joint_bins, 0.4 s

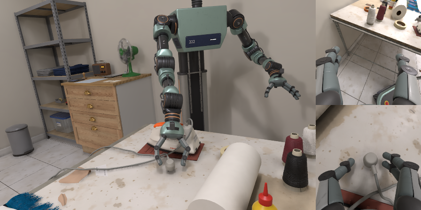R joints 41 10 32 -6 -39 100, 715 -397 760, 53 -23 -81, -23 -97 13, 65, tips 0 -42 145, 12 41 147, -12 41 146. L joints -31 40 115 57 -23 69, 447 287 854, 76 -38 -53, -40 -91 8, 126, tips 0 75 145, 12 -74 147, -12 -74 147. Torso joints 737. Camera 1382 -541 1162, -95 17 -26, 20 97 -10

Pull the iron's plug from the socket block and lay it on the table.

112 130 170 135 101 124 134 128 128 128 128 128 128 128 128 128 128 128 128 128 128 128 255 128 128 128 128 128 128 128 128 128 128
